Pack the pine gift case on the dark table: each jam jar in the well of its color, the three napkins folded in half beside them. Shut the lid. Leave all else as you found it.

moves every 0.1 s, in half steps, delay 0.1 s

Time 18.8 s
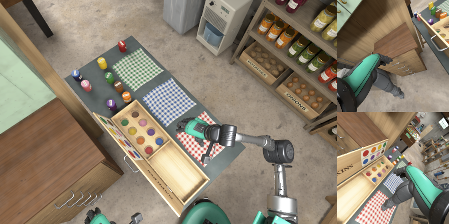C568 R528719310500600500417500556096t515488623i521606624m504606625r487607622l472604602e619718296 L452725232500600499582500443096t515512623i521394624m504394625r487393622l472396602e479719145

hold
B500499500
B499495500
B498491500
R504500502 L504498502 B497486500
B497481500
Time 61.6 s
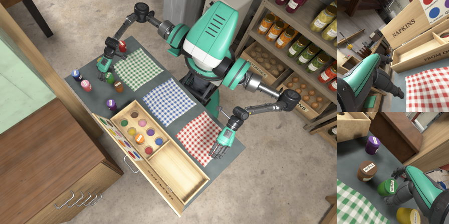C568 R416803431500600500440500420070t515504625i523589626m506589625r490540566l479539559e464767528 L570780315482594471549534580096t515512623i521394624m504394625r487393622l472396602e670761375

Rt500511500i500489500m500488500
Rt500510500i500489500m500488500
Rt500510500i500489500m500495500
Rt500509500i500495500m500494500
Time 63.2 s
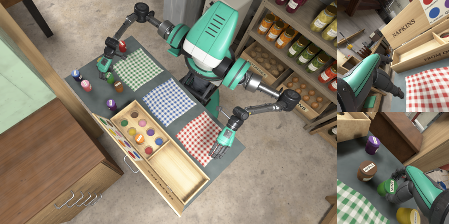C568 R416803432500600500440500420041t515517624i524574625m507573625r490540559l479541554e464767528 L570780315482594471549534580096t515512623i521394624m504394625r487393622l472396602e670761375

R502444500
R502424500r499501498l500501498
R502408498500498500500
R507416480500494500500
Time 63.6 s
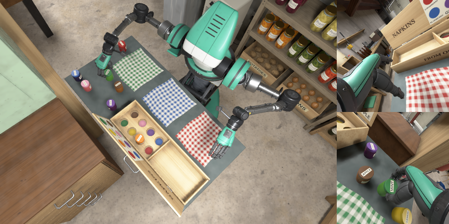C568 R416792431500600500440500420041t515517624i524574625m507573625r490541557l479541552e463767526 L570780315482594471549534580096t515512623i521394624m504394625r487393622l472396602e670761375

R519440451500486500500
R529466424502480500500
R534486412502476500500
R536496408500474500500e468498432
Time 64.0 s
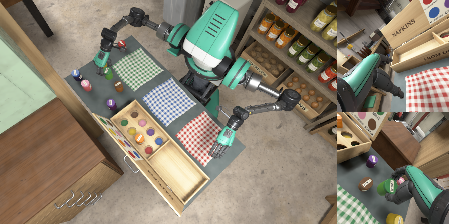C568 R419779422500600500448500415041t515517624i524574625m507573625r490542556l478542551e456767515 L570780315482594471549534580096t515512623i521394624m504394625r487393622l472396602e670761375

R536500408500474500500e474494434
R536496408498476500500e477496426
R536498406500476500500e479500420
R536500406500476500500
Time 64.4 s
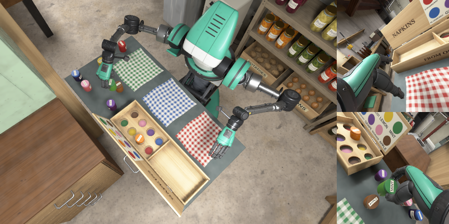C568 R426779405500600501463501407041t515517624i524574625m507573625r490542556l478542551e450767500 L570780315482594471549534580096t515512623i521394624m504394625r487393622l472396602e670761375

R536500408500476502500
R536496408498474502500
R536496410498474500500
R536498408498476500500
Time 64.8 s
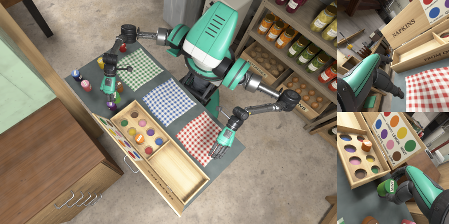C568 R434779383500600501482501402041t515517624i524574625m507573625r490542556l478542551e447767481 L570780315482594471549534580096t515512623i521394624m504394625r487393622l472396602e670761375

R534498408498476502500t503521496i498489498m499490498r500501500
R532510416500478502500e515492423
R529532430500480500500e514500439
R519550451498486500500
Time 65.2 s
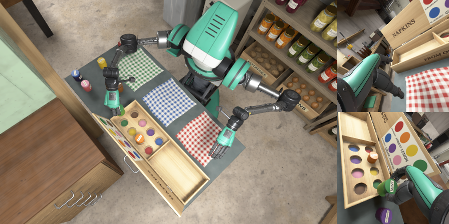C568 R441779366500600500498500400041t516517624i524574625m506573625r490542556l478542551e450766463 L570780315482594471549534580096t515512623i521394624m504394625r487393622l472396602e670761375

R507560478
R500550496
R500532504
R500516502
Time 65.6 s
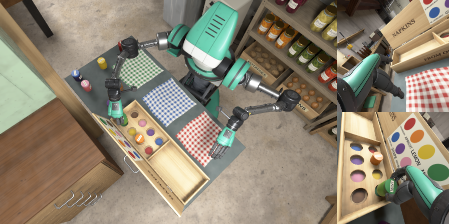C568 R444791357500600500507500400041t517516624i523574625m506572626r490542556l478542551e450770459 L570780315482594471549534580096t515512623i521394624m504394625r487393622l472396602e670761375

hold
hold
Rt500521496
hold
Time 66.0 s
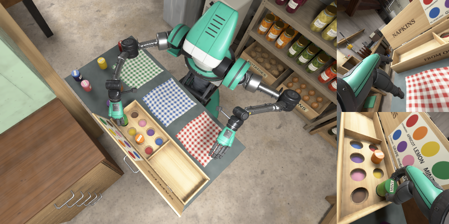C568 R444794357500600500506500400041t517516624i523574625m506572626r490542556l478542551e450771460 L570780315482594471549534580096t515512623i521394624m504394625r487393622l472396602e670761375

R500500502
R500504500
R500508500
R500510500
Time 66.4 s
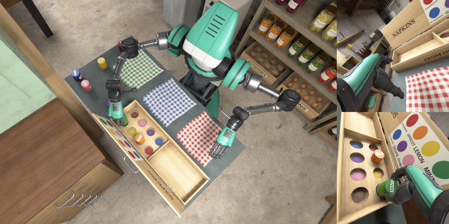C568 R444794357500600500506500400041t516516624i523574625m506572626r490542556l478542551e450771460 L570780315482594471549534580096t515512623i521394624m504394625r487393622l472396602e670761375

R500510500
R500510500
R502510500
R502510502
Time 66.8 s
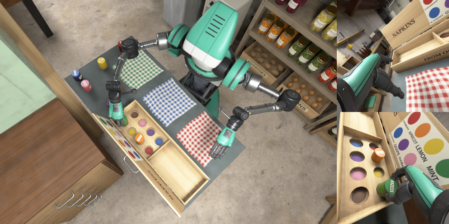C568 R444796357500600500506500400041t516516624i523574625m506572626r490542556l478542551e450772460 L570780315482594471549534580096t515512623i521394624m504394625r487393622l472396602e670761375

R500508502
R500508500
R500510500
R500510500
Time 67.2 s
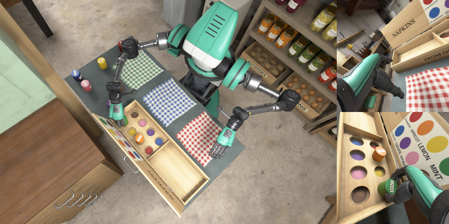C568 R444799357500600500506500400041t516516624i523574625m506572626r490542556l478542551e450773461 L570780315482594471549534580096t515512623i521394624m504394625r487393622l472396602e670761375

R500508502
R500504502
R500504500
R500504500
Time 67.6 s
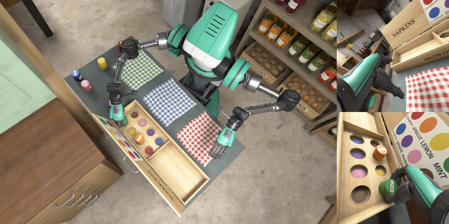C568 R444801357500600500507500400041t516516624i523574625m506572626r490542556l478542551e450774461 L570780315482594471549534580096t515512623i521394624m504394625r487393622l472396602e670761375

R500506500t500521496m501491497
R500506500
R500498500
hold
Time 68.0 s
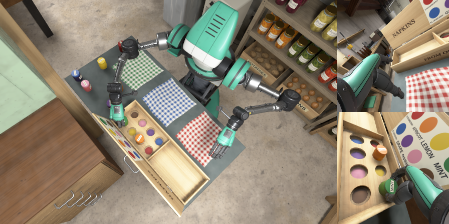C568 R444802357500600499506499400041t516516624i523574625m507572625r490542556l478542551e450775461 L570780315482594471549534580096t515512623i521394624m504394625r487393622l472396602e670761375

hold
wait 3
R500500502t500512498i499494499m500495498
Rt500501500i500499500m500499500
Rt500499500i500501500m500501500
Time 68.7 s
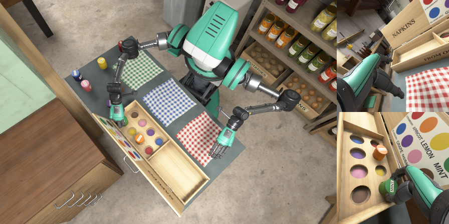C568 R444801357500600500506500400042t515516624i524574625m507573625r490542556l478542551e450775461 L570780315482594471549534580096t515512623i521394624m504394625r487393622l472396602e670761375

R500500500t500499500i500502500m500502500
Rt500499500i500502500m500502500
Rt500498500i500503500m500503500
Rt500497500i500503500m500503500
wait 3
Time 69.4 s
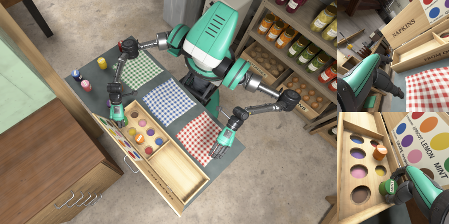C568 R444802357500600500506500400050t515512624i524578625m507577626r490542556l478542551e450775461 L570780315482594471549534580096t515512623i521394624m504394625r487393622l472396602e670761375

hold
R500498502
R500498504t500498500
hold
R500500502
hold
R500496500t500499499
R500486500
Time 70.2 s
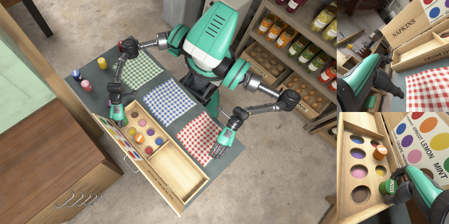C568 R444801357500600500506500400052t515511625i524578625m507578625r490542556l478542551e450775462 L570780315482594471549534580096t515512623i521394624m504394625r487393622l472396602e670761375

R500474502500500500500
R500462502t500502500m500502500r500500503l500500503
R502462500t500503501i500501500r500499504l500499503
Rr500498507l501498506
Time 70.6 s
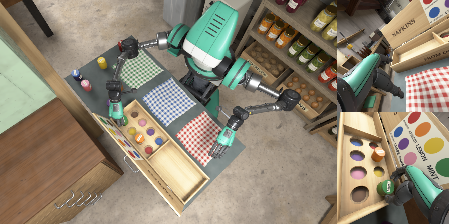C568 R444797358500600500506500400052t515511624i524578625m507578625r490542556l478542551e450773461 L570780315482594471549534580096t515512623i521394624m504394625r487393622l472396602e670761375

Rt500502501m499500500r500499504l500499504
R500500500r500500504l500500503
Rt500501500r500500502l500500502
R500492502t500495500i500505500m500505500r500500502
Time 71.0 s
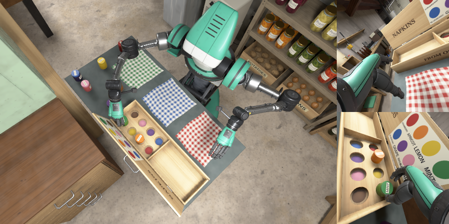C568 R444794357500600500506500400050t515514625i524579625m506579626r490541563l478540557e450772460 L570780315482594471549534580096t515512623i521394624m504394625r487393622l472396602e670761375

R500482506t500491500i500510500m500510500r500500502
R499470514r500500502l500500501
R496458528500502500500
R487458547500508500500r500499501
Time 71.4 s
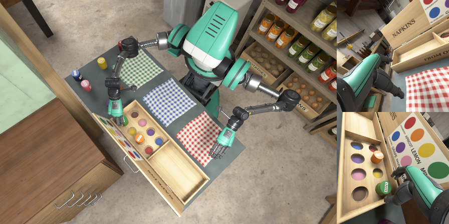C568 R444790359500600500506500400067t515506625i524588625m506588626r490541566l478540559e450771461 L570780315482594471549534580096t515512623i521394624m504394625r487393622l472396602e670761375

R471474574500516500500l501499501
R462492592500520500500e486498587
R458500597500522500500e492498594
R458498597500522498500
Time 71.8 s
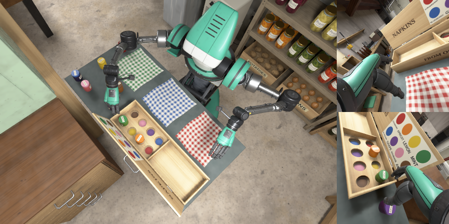C568 R437785375499600500494500400069t515505625i524589625m506589625r490540566l479539560e448770473 L570780315482594471549534580096t515512623i521394624m504394625r487393622l472396602e670761375

R460498596500522498500
R460500596502522500500
R460500596502522500500
R458500597500520498500
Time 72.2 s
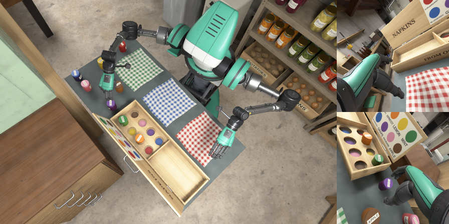C568 R430785393499600500480499402069t515505625i524589625m506589625r490540566l479539560e448770493 L570780315482594471549534580096t515512623i521394624m504394625r487393622l472396602e670761375

R458498597500522498500
R458498595502522500500
R460500596502522500500
R460500596500522500500
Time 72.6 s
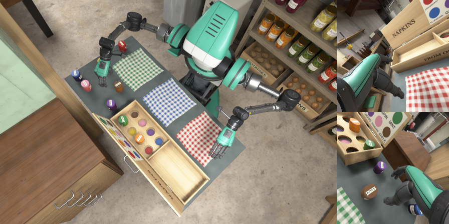C568 R419785416500600500462500407069t515505625i524589625m506589625r490540566l479539560e453769510 L570780315482594471549534580096t515512623i521394624m504394625r487393622l472396602e670761375

R460500596500522500500
R458500597500522500500
R458498597500522500500e535498548
R460500596502522498500
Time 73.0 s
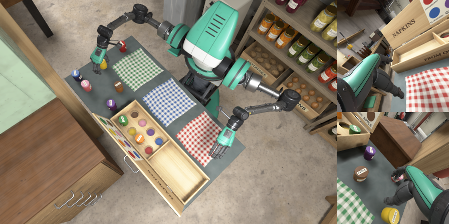C568 R410785437500600499448499415069t515505625i524589625m506589625r490540566l479539560e461766524 L570780315482594471549534580096t515512623i521394624m504394625r487393622l472396602e670761375

R460502596502520500500
R462518586500518500500
R472548566500516500500
R483568539500510500500
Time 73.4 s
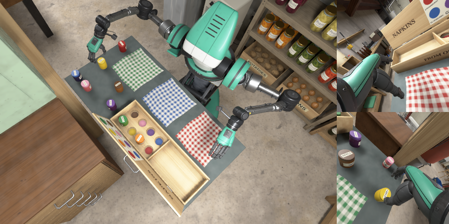C568 R402788455500600499436500423069t515505625i524589625m506589625r490540566l479539560e469766533 L570780315482594471549534580096t515512623i521394624m504394625r487393622l472396602e670761375

R493572516
R498558504
R500538500
R500520500
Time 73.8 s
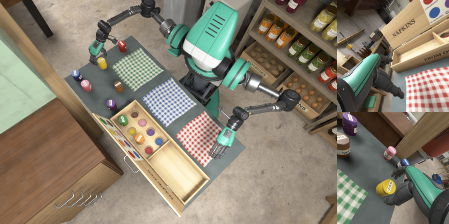C568 R401801459500600500434500425069t515505625i524589625m506589625r490540566l479539560e474765537 L570780315482594471549534580096t515512623i521394624m504394625r487393622l472396602e670761375

hold
hold
hold
Rt500503500i500495500m500495500
Rt500509500i500489500m500489500
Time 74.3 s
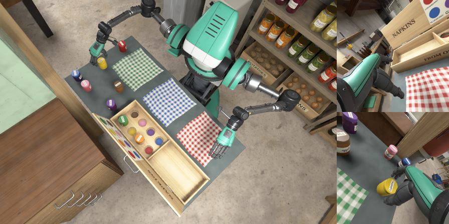C568 R401803459500600500434500425069t515505625i524589625m506589625r490540566l479539560e474765537 L570780315482594471549534580096t515512623i521394624m504394625r487393622l472396602e670761375

Rt500510500i500488500m500488500
Rt500510500i500488500m500488500
Rt500509500i500493500m500495500
Rt500510500i500495500m500494500
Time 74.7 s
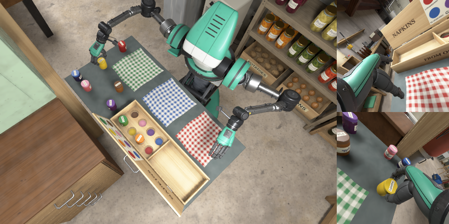C568 R401803459500600500434500425045t515515625i524576625m506575626r490540566l479539560e474765537 L570780315482594471549534580096t515512623i521394624m504394625r487393622l472396602e670761375

Rt500501499i500498499m500499499
Rt501508498i499494499m500495498r500500498l500500498
Rt501515497i499490498m500492497r500500497
Rt502519497i499490499m500492498l501500497
Rt502520496i499488498m500490498r500500497l501501497
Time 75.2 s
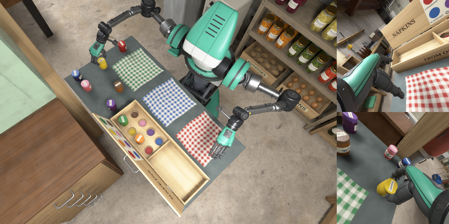C568 R401803459500600500434500425042t515516624i524574625m506572625r490540565l479539558e474765537 L570780315482594471549534580096t515512623i521394624m504394625r487393622l472396602e670761375

Rt502521496i498488498r500500497
Ri498487498r500500497l500500498
Rr500500497l500500498
Rt501515497i499491498m500494498l500500498
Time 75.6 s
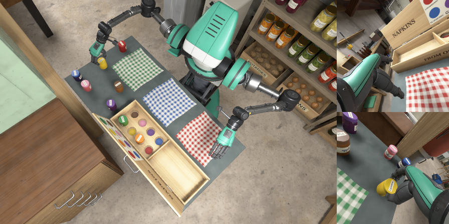C568 R401803459500600500434500425041t515517624i524574625m506571625r490540561l479540555e474765537 L570780315482594471549534580096t515512623i521394624m504394625r487393622l472396602e670761375

R500494500i499491498r500501497l500501498
R500484500l500501498
R500464500r500501498
R502444500
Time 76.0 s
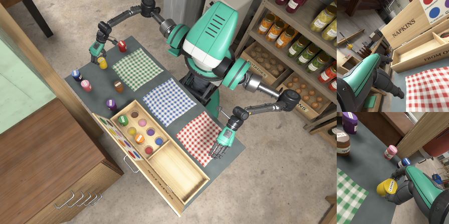C568 R401802459500600500434500425041t515516624i524574625m506571625r490541558l479540553e474765537 L570780315482594471549534580096t515512623i521394624m504394625r487393622l472396602e670761375

R502424498t502518497i499490498m500493498r499501498l500501499e487506489
R504408496t502520497i499489498e477506480
R511414481502496500500t502522496i499488498m500491498e470504472
R525440448500490500500r500502499
